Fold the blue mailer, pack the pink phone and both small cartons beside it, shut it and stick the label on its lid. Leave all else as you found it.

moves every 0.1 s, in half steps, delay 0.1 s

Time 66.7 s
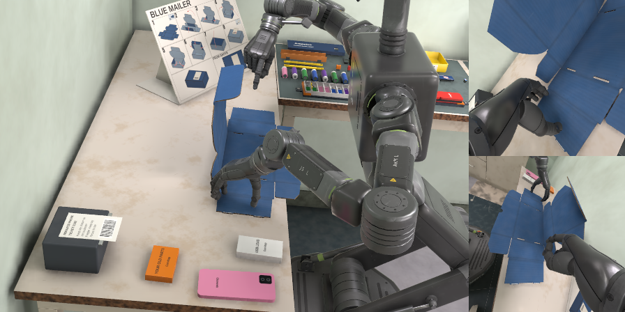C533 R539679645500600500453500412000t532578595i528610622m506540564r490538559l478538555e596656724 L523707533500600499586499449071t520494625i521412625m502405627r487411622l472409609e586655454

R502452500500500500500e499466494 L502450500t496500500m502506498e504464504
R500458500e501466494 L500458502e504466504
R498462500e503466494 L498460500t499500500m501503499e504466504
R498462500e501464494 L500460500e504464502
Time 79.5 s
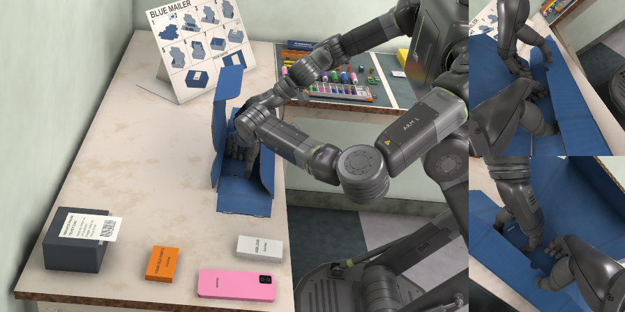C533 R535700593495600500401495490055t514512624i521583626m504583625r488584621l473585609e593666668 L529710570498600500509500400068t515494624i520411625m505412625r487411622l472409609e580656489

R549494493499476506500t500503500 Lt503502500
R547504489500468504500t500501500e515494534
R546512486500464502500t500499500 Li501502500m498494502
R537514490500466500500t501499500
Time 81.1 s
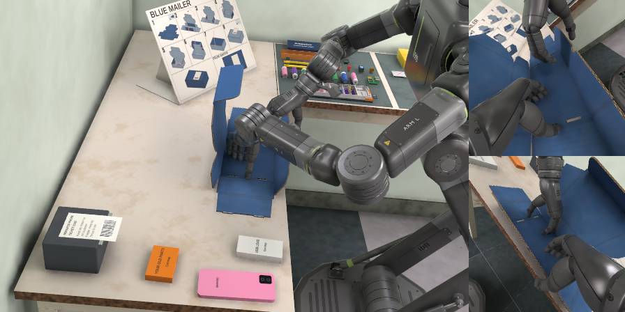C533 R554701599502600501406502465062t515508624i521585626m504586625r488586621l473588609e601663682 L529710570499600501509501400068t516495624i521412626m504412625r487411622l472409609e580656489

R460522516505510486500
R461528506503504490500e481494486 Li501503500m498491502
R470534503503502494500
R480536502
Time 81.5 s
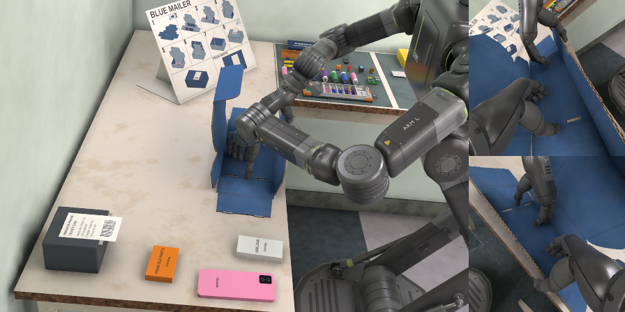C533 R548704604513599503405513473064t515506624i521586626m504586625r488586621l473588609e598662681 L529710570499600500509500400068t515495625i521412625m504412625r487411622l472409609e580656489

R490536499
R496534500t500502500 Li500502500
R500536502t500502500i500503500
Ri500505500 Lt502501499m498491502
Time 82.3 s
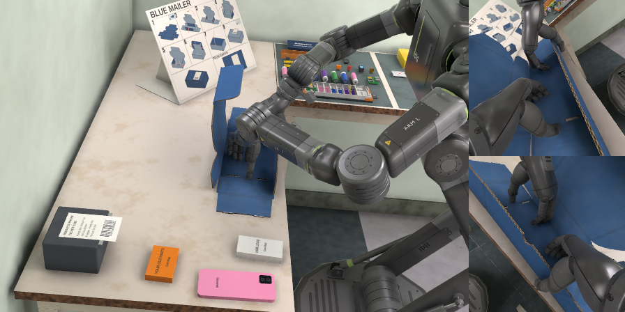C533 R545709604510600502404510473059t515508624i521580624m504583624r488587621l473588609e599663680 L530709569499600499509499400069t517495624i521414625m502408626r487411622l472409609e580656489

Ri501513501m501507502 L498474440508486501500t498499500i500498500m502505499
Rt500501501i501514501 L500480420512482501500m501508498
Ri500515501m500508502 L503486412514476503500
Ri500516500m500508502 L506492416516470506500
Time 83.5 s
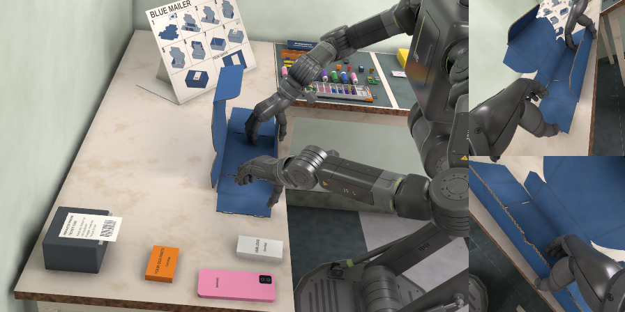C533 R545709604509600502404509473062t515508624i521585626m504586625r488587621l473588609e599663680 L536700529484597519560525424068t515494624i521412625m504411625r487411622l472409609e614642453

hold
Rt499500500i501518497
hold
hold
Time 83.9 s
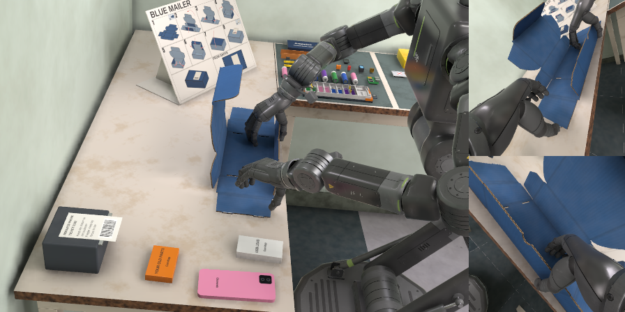C533 R545709604509600502404509473063t515508624i521586626m504586625r488587621l473588609e600663680 L536700527483597520563526427068t515494624i521412625m504411625r487411622l472409609e616641452

hold
Ri501512499 L494506501
Ri501509499 L492508501
Rt500500501i500506500m501509502 L492508501
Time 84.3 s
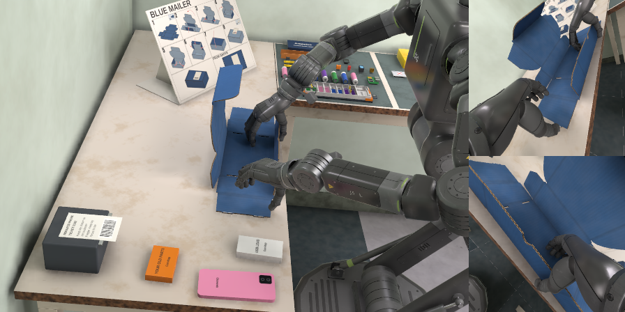C533 R545709604509600502404509473067t515508624i521594624m504586625r488587621l473588609e600663680 L536700527483597520563526427068t515494624i521412625m504411625r487411622l472409609e616641452

Ri500503500
Rt500502501i500505500m500507502
Rt501509500i499495501m500500501r500497500l500497500
Rt501519498i499488501m500496500
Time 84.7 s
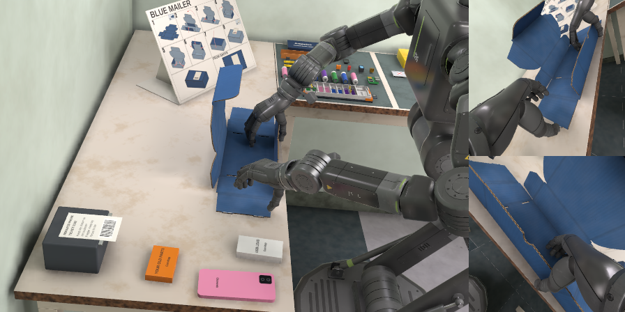C533 R545709604508600502404509473069t514507625i522596625m504585625r488587621l473588609e600663680 L536701527483597520563526427068t515494624i521412625m504411625r487411622l472409609e615641452

Rt502529495i499481500m500493499
Rt502526495i499481501m500494499
Rt502522496i500482500m500494499r500499500l500499500
Rt502517497r500495500l500495500
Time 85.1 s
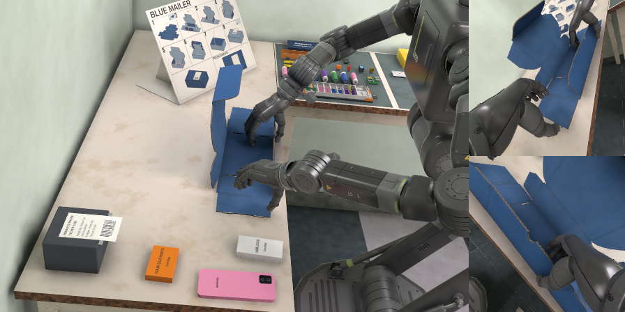C533 R545709603508600502404508473054t515517624i521594625m504579624r488584621l473585609e600663680 L535701527483597520563526427068t515494624i521412625m504411625r487411622l472409609e615641452

Rt501510499i500485501m500499501l500496500
Rt501506499i500487501m500502501
Rt501504500i500489501m500503501
Lt510494501i500493499m500498501
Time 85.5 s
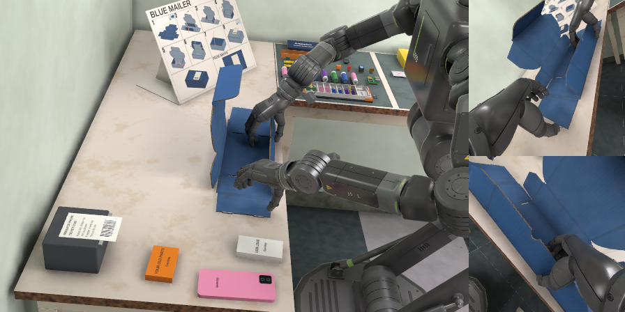C533 R545709603508600501404508473053t514517624i521594624m504577625r488579621l473581609e600663680 L535701527483597520563526427068t515494624i521412625m504411625r487411622l472409609e615641452

Lt537475497i501481496m500484501r500493500l500498499
Lt554450483i503459484m500462495r498474496l497493497
Lt545431464i505455476m501446481r497463490l492481490
Lt508426454i504470481m501454477r496461483l489472480
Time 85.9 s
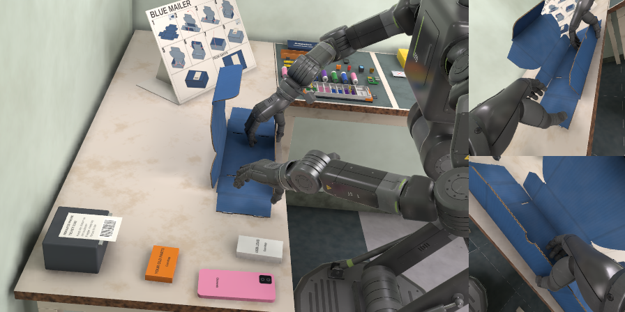C533 R544709603508600502404509473057t515514625i521594624m504578625r488579621l473581609e600663680 L535701527483597520563526427065t551472622i523391621m503393626r487402622l472407608e615641452

Lt485446464m501478487r497474484l492479484
Lt486477484i501494494m500493494r498486490
Lt491494498i501499499m500502501r499492493l499497496
Lt495506509i501507507m500542520r500513509l499500500
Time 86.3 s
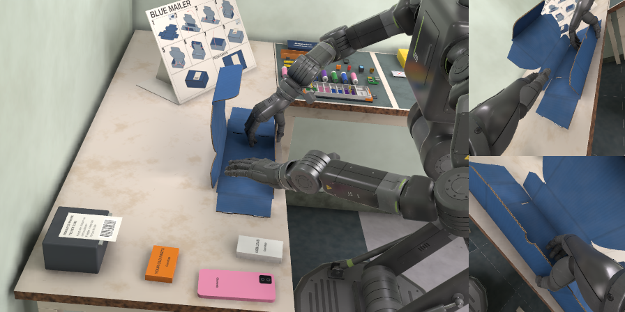C533 R544709603508600502404509473057t515514625i521594624m504578625r488579621l473581609e600663680 L535701527483597520563526427028t561399575i527361601m504350606r483362604l461380589e615641452

Lt489513515i502522517m501593505r504568516l504535516
Lt481519516i502526518m501600465r507601483l513574501
Lt478515510m501564439r507582449l516577468
Lt484511505i500512506r503535442l507546450
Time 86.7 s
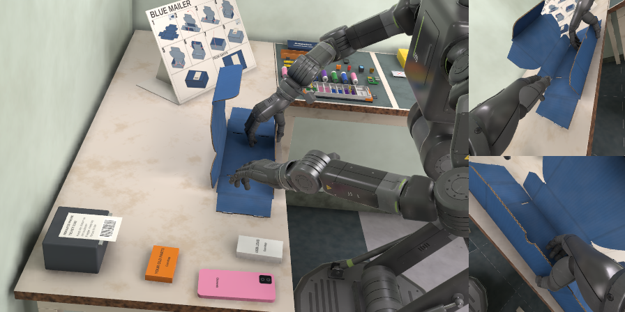C533 R544709603508600502404509473057t515514625i521594624m504578625r488579621l473581609e600663680 L535701527483597520563526427000t549411590i529378615m505440612r487427617l471417605e615641452

Lt491504501l505511467
Lt498503502m500500495l504499490
Rt500507499i500490501 Lt500502501l501499496
Rt500505499i500491501m500501500 L488508499498508500500t501502500r500500499l501500498
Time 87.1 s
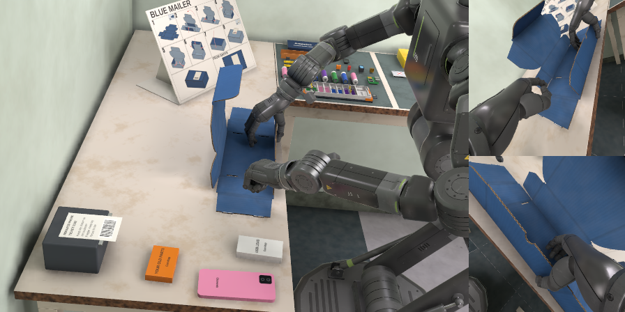C533 R544709603508600502404509473057t515514625i521594624m504578625r488579621l473581609e600663680 L535701527483597520563526427000t532420594i529390621m506460565r490462560l478464558e615641452

Rt500504499i500492501m500502500 L474514497498518500500l500500498
Rt500503500 L462518494496526498500l500500498
Rt500503500 L454520493496532498500
Rt500502500i500493501 L450522495496536498500l500499499
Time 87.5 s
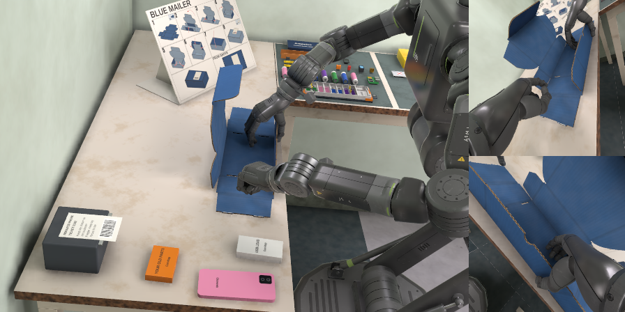C533 R544709603508600502404508473058t515513624i521594624m504579625r488579621l473581609e600663680 L531703526486597520554524419000t533422594i529390621m506460564r490463559l478463556e611645455

L450524495496536498500
L438524498496528500500
L427526503498518500500
L419526506498510500500
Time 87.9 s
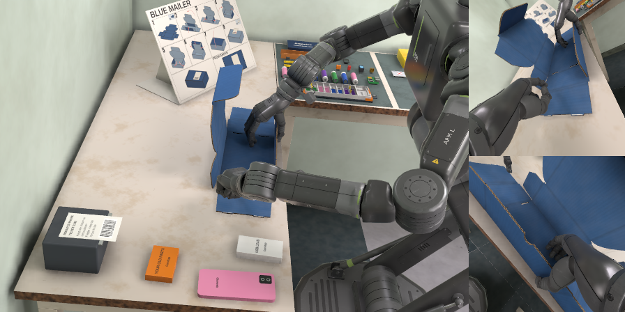C533 R544709603508600502404508473059t516512624i521593624m504579625r488579621l473581609e600663680 L520707525493598520533522408000t533422594i529390621m506460564r490462559l478462554e599652466

Rt500502500 L417524506
L434520516
L461516526498498500500
L492512535e491500513
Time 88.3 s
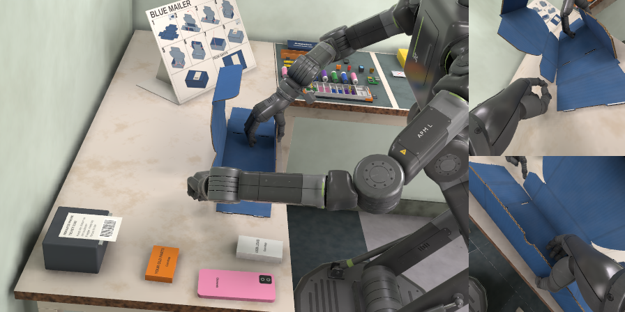C533 R544709603508600501404508473059t516512624i521593624m504579625r488579621l473581609e600663680 L504712527494598521529521407000t533422594i529390621m506460564r490462559l478462555e585655481

L518508538e511502487
L542502526
L556498508500498500500
L562496506500494500500
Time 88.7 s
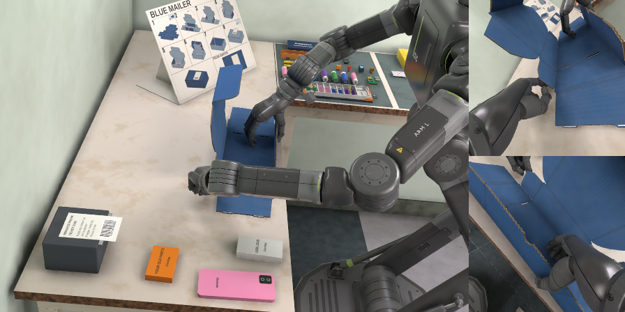C533 R544709603508600501404508473059t516512624i521593624m504579625r488579621l473581609e600663680 L507713534494598520529520407000t533422594i529390621m506460564r490462559l478462555e586655480

L563494514500488500500
L560494528500478500500
L557496538500470500500
L550498545500466498500
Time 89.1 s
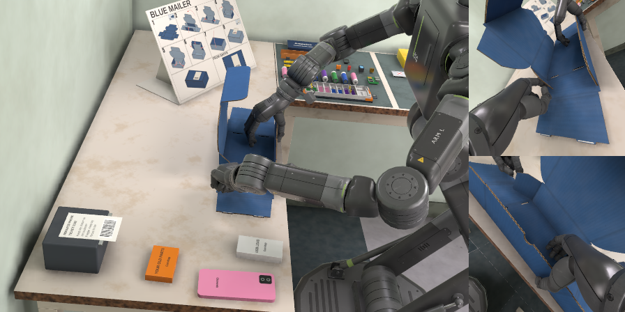C533 R544709603508600502404508473059t516512624i521593624m504579625r488579621l473581609e600663680 L520711537492598518539520410000t533422594i528391622m506460564r490462559l478462555e597654469

L541498552502464498500i502499499
L530500559502464500500
L520502562502464500500i502498499
L508504561500462500500i501499500
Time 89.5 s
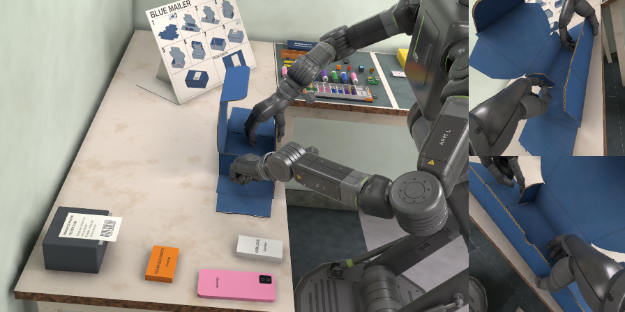C533 R544709603508600502404508473059t516512624i521593624m504579625r488579621l473581609e600663680 L529710547487598516560520423000t533422594i528392621m506460564r490462559l478462555e602654466

L496508558500462500500i501499500
L485508549500466500500i501498500
L482508538500472500500
L491504511500490500500
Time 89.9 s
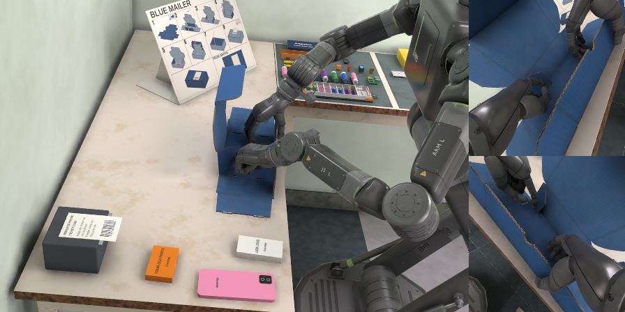C533 R544709603508600502404508473059t516512624i521593624m504579625r488579621l473581609e600663680 L530711559484598513578521441000t533422594i529391622m506460564r490462559l478462555e604667476

L504502480498512500500i500498499
L506500456498528500500i500498499
L503500446500536500500
L494500439500540500500i499499499
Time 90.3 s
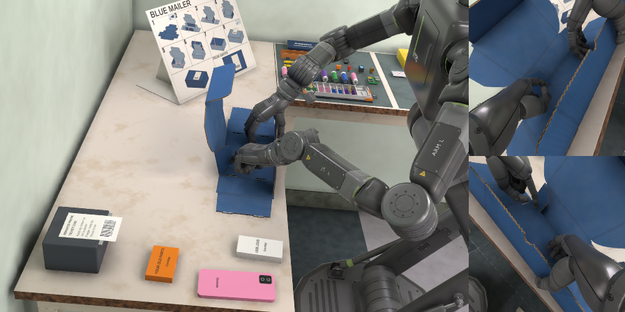C533 R544709603508600502404508473060t516512624i521593624m504579625r488579621l473581609e600663680 L530711557484598513575520437000t533422594i530389621m506460564r490462559l478462555e603665473

L484500436500538498500i499501500
L478500440500534498500i499502501e490460479
L475502445502530500500
L492500439504514502500
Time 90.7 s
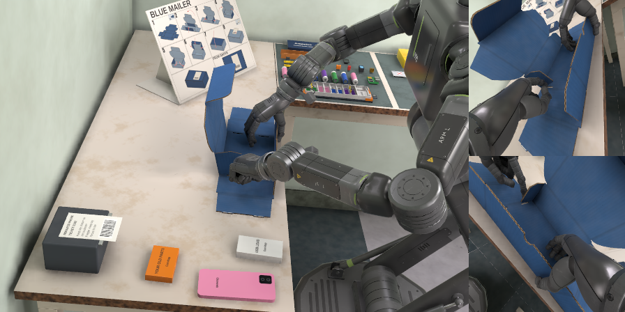C533 R544709603508600502404508473059t516512624i521593624m504579625r488579621l473581609e600663680 L528710544488598516556520419000t533422594i529389621m506460564r490462559l478462555e601651464

L509496425504496502500
L528496420506480503500
L539496432506474503500
L561498454504480502500
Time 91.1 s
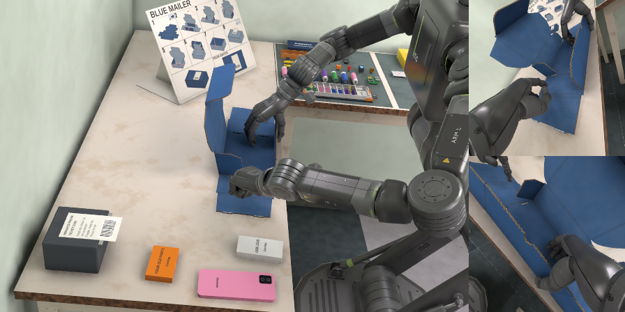C533 R544709603508600502404508473059t516512624i521593624m504579625r488579621l473581609e600663680 L530709528486597520556524420000t533422594i529390622m506460564r490462559l478462555e609647458

L583500474502490500500
L598502488
L599504498498500498500
L577508518494504495500
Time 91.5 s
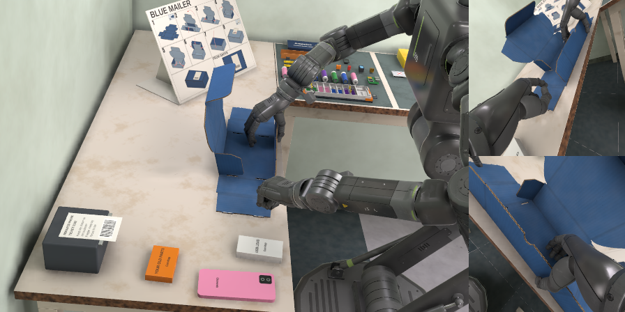C533 R544709603508600502404508473060t516512624i521593624m504579625r488579621l473581609e600663680 L546708521483597520563526427000t533422594i529390622m506460564r490462559l478462555e622636449

L546512539491508493500
L519510534493506493500
L504506517
hold
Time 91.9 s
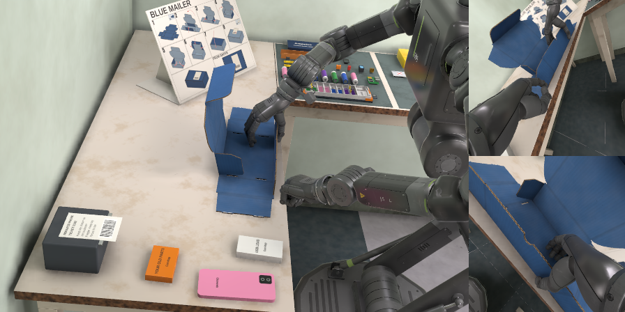C533 R544709603508600502404508473060t516512624i521593624m504579625r488579621l473581609e600663680 L558710526487598516561521423000t533422594i529390622m506460564r490462559l478462555e625634448

hold
hold
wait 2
L498500502
hold
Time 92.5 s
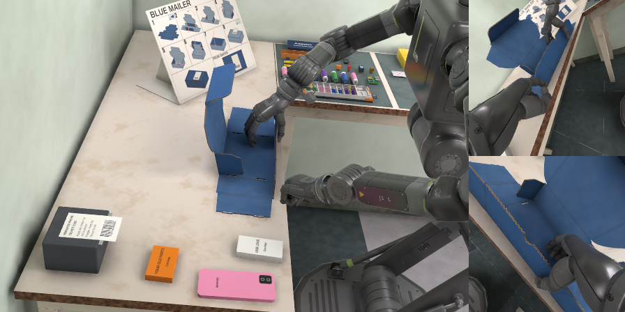C533 R544709603508600502404508473060t516512624i521593624m504579625r488579621l473581609e600663680 L558710526488598516561520423000t533422594i529390622m506460564r490462559l478462555e625635448

hold
hold
L498508524494506495500
L492512541491512493500
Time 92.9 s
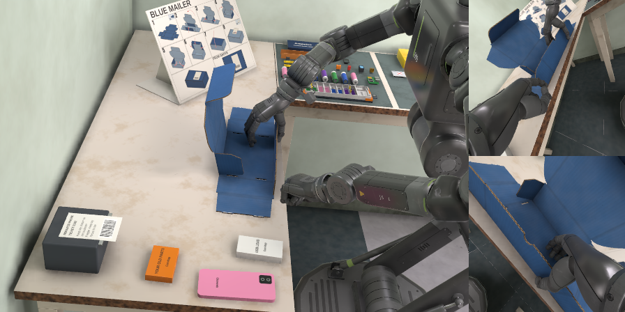C533 R544709603508600502404508473060t516512624i521593624m504579625r488579621l473581609e600663680 L558710527488598515561519423000t533422594i529390622m506460564r490462559l478462555e625634448

L469510533492516495500
L447508511496518498500
L433506503498526498500
L429504509498532500500
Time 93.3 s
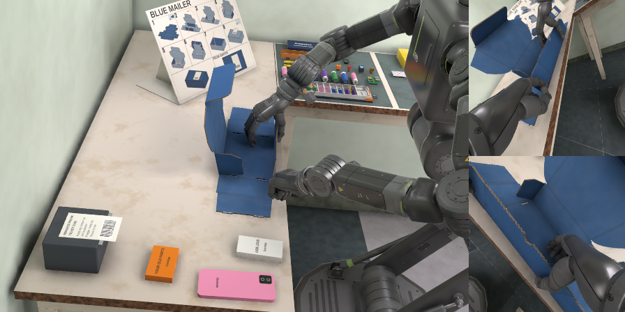C533 R544709603508600502404508473060t516512624i521593624m504579625r488579621l473581609e600663680 L551711532493599512551514415000t533422594i529390622m506460564r490462559l478462555e617642452

L430502521500534500500
L435502532500536500500i499499499
L446502543500538500500
L457502550500540500500i499498499e434522560
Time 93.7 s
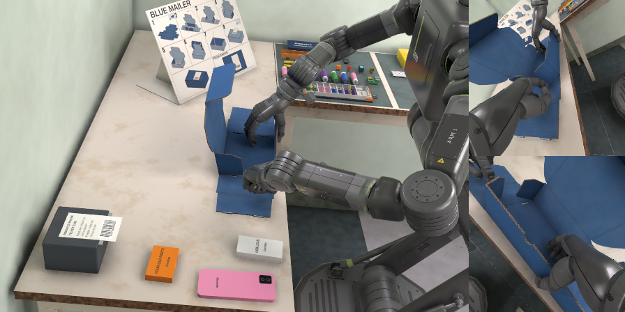C533 R544709603508600502404508473060t516512624i521593624m504579625r488579621l473581609e600663680 L537711537497599513526514405000t533422594i529392622m506460564r490462559l478462555e605649461

L469502553500538500500i499497499
L480502556500538502500
L494504556500538502500i500497499
L503502551500538500500
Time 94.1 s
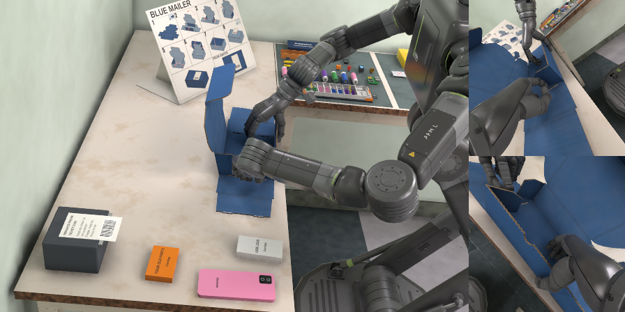C533 R544709603508600502404508473059t516512624i521593624m504579625r488579621l473581609e600663680 L532711548500599514497514401000t533422594i528391622m506460564r490462559l478462555e591654474

L512502543500532500500
L515502532498524500500
L506504505498504500500
L490504481500482500500
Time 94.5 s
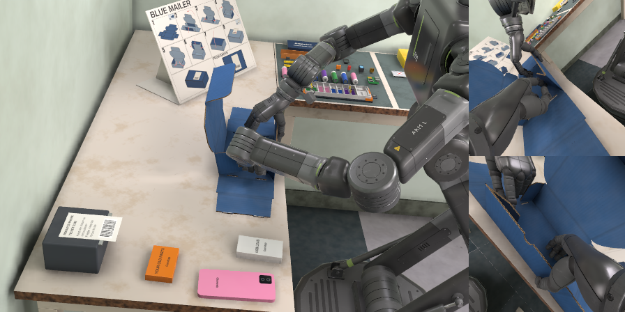C533 R544709603508600501404508473059t516512624i521593624m504579625r488579621l473581609e600663680 L535711556503599513477514404000t533422594i528390621m506460564r490462559l478462555e585655482

L486504458500468498500
L489504449500462498500i501499500
L499502446500460500500i501500500
L508502444500462502500i501501500e550480439
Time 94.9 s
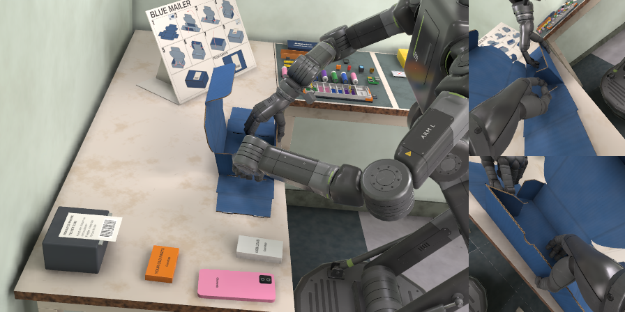C533 R544709603508600502404508473059t516512624i521593624m504579625r488579621l473581609e600663680 L532711547500599514500514401000t533422594i529388621m506460564r490462559l478462555e590655476

L515500447502462500500
L521498452504460500500
L520494460506460503500
L518492464506462503500
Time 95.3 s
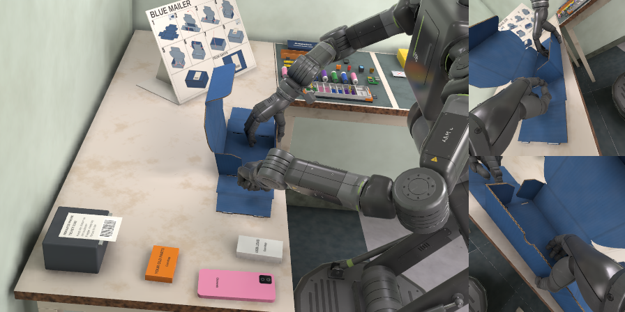C533 R544709603508600502404508473059t516512624i521593624m504579625r488579621l473581609e600663680 L536710536495599515529516406000t533422594i529390621m506460564r490462559l478462555e602650463

L513488469508462505500
L511488473510462505500
L511488475508468505500
L508490479506474503500
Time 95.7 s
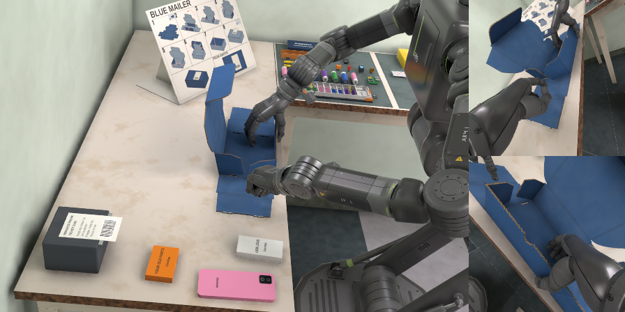C533 R544709603508600502404508473060t516512624i521593624m504579625r488579621l473581609e600663680 L539707530487597518553522418000t533422594i529390621m506460564r490462559l478462555e612644455

L499490488502492500500
L489490493496510498500
L480490496492526497500
L476490500490534495500
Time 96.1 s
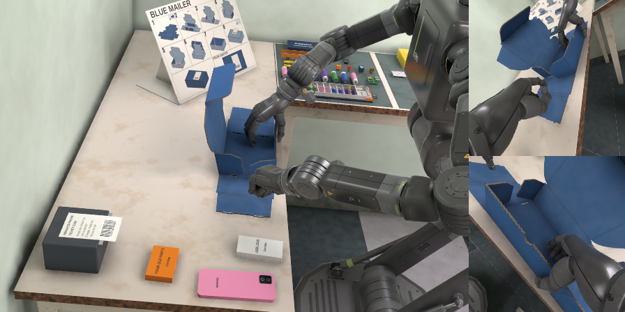C533 R544709603508600502404508473060t516512624i521593624m504579625r488579621l473581609e600663680 L539704527487597518555522419000t533422594i529390621m506460564r490462559l478462555e615640452

L474488501490538495500
L476486502490538495500
L476486502490538495500
L476488502490538495500
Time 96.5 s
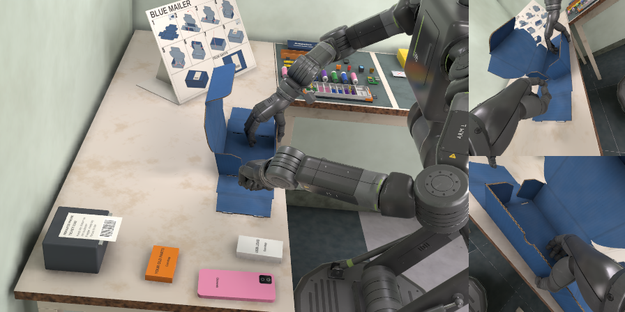C533 R544709603508600502404508473060t516512624i521593624m504579625r488579621l473581609e600663680 L534701526494599514531515406000t533422594i529390621m506460564r490462559l478462555e607644457

L480490502490532497500e455500526
L486494501492524497500e464496521
L492498501496512498500
hold
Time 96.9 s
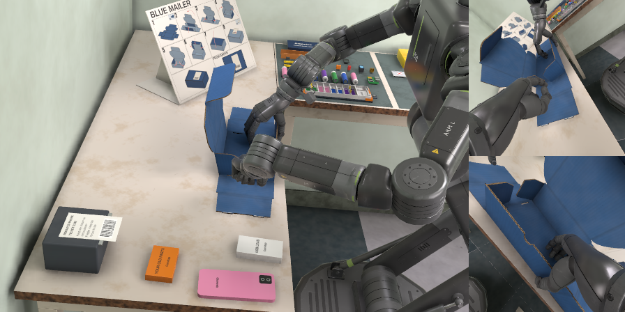C533 R544709603508600502404508473059t516512624i521593624m504579625r488579621l473581609e600663680 L531699526499600509510509401000t533422594i529390621m506460564r490462559l478462555e598644462

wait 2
Lt500502502i499501501
Lt498515516i495501502m500500501
Lt493547531i491503502m500499505r500500502l501500501
Lt488574528i491504502m501499506r500499503l501500502
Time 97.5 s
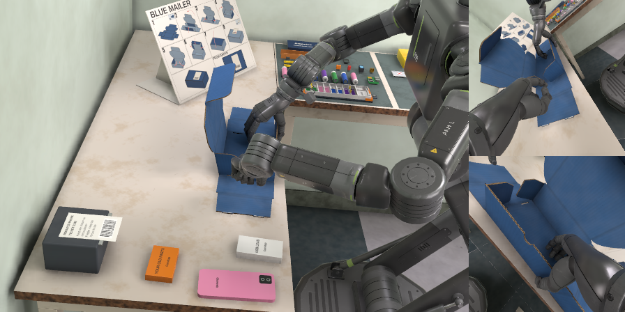C533 R544709603508600502404508473059t516512624i521593624m504579625r488579621l473581609e600663680 L531699526499600509510509401000t533425599i528390622m506460564r490462559l478462555e598644463

Lt486572513i492504501m501498508r500498506l501499504
Lt488549499i494502501
Lt493523495m500498504l500499503
hold
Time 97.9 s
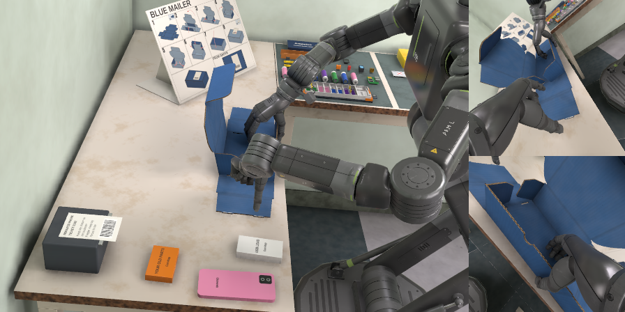C533 R544709603508600502404508473059t516512624i521593624m504579625r488579621l473581609e600663680 L531699526499600509510509401063t519504626i517394623m507458573r490461564l478462558e598644463

Lr500499501
Ll501500500
hold
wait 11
L498508500t500489502i500511502
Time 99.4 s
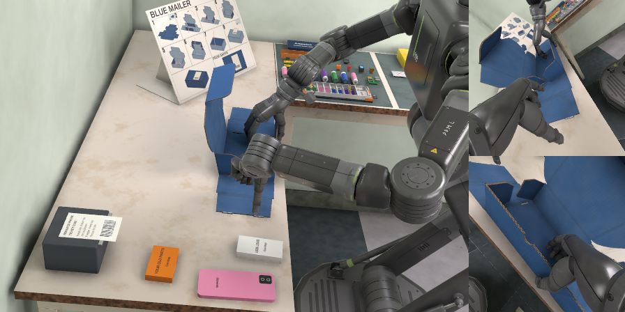C533 R544709603508600502404508473059t516512624i521593624m504579625r488579621l473581609e600663680 L531699526499600509510509401072t516512623i515394624m506457575r490460566l479461559e598644463

L496512500t500484501i500517500
L496516500t500485498i500516497
L496518500t499489493i500512490
L498520500t500489486i501511484
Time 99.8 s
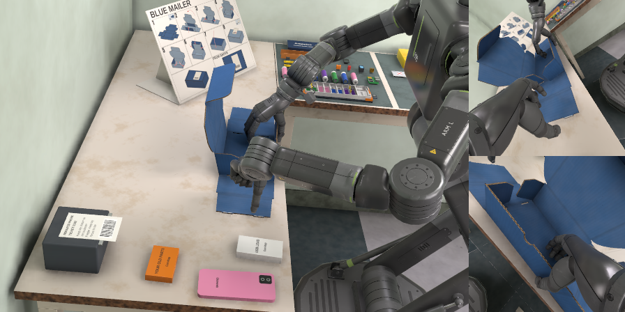C533 R544709603508600502404508473059t516512624i521593624m504579625r488579621l473581609e600663680 L530701526499600509510509401046t516496623i515413623m506457575r490460566l479461559e597645463

L498520500t500490485i501510487
L498520500t501489489i501509493
L496518500t500497498i500502499m500500499
L496518502t500490497i501509497m500500497r500500498l500499498
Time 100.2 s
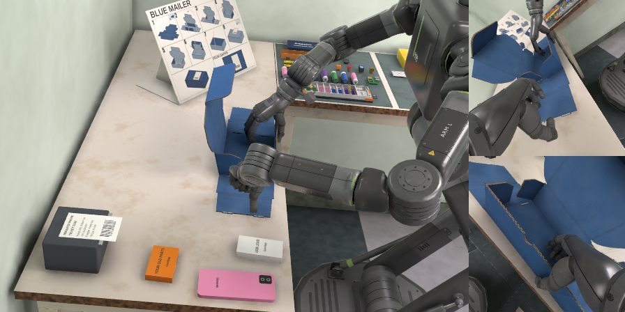C533 R544709603508600502404508473059t516512624i521593624m504579625r488579621l473581609e600663680 L530705526499600509510509401027t516483608i516426608m506457575r490460566l479461559e597647464

L496520502t500499499i500501500m499500500r500500501l500499500
L498520500t500499498i500501500m500500501r500500501l500500501
L498518500t501501500
L498518500i500499500
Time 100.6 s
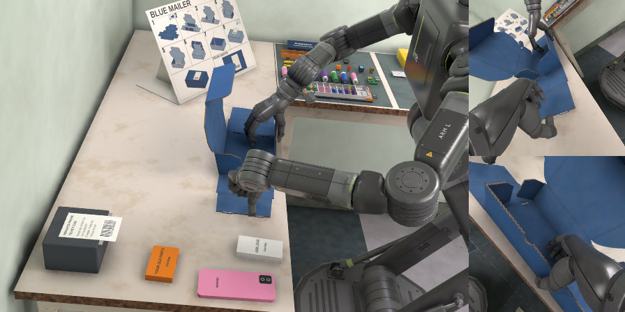C533 R544709603508600502404508473059t516512624i521593624m504579625r488579621l473581609e600663680 L530708525499600509510509401023t516480606i517428608m506457574r490460566l479461560e597648465

L496516500
L496514500
L498514502
L498518504
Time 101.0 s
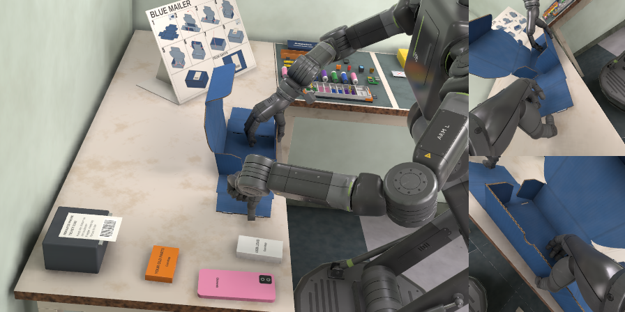C533 R544709603508600502404508473059t516512624i521593624m504579625r488579621l473581609e600663680 L530711525499600509510509401022t517479607i517427608m506457574r490460566l478461560e597649466

L498520504
L500522504
L499522506
L499516510
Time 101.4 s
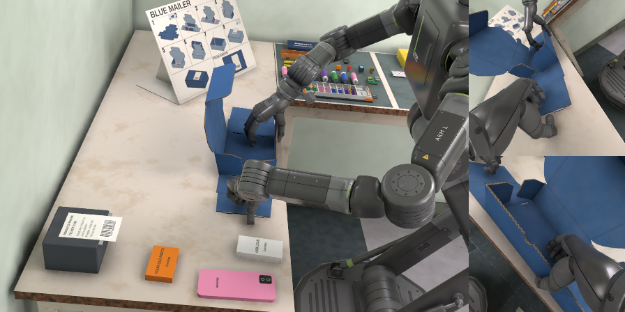C533 R544709603508600502404508473059t516512624i521593624m504579625r488579621l473581609e600663680 L530715526499600509510509401022t517479606i517427608m506457574r490460566l478461560e597651467

L500512516
L502510520
L502510520
L502504516
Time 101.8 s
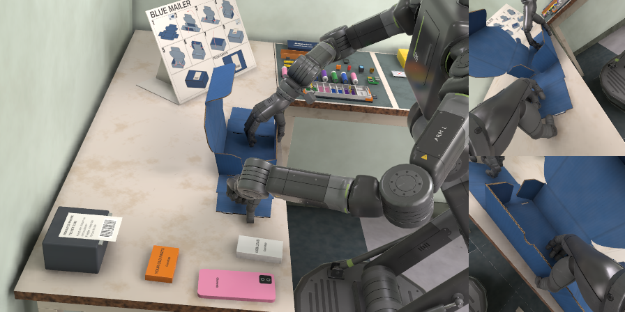C533 R544709603508600502404508473060t516512624i521593624m504579625r488579621l473581609e600663680 L529715528499600508510508401023t516480606i517428607m506457574r490460566l478461560e596652468

L502498516t500499500
L501492514t500498500
L501488514t501497499
Lt501496498
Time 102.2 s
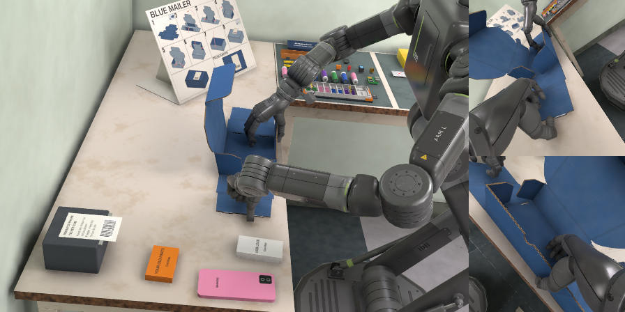C533 R544709603508600502404508473059t516511624i521593624m504579625r488579621l473581609e600663680 L530713529499600508510508401025t516482608i517427608m506457574r490460566l478461560e596652468

Lt501494497
Lt502494497
Lt502493497
L501498512t502493497
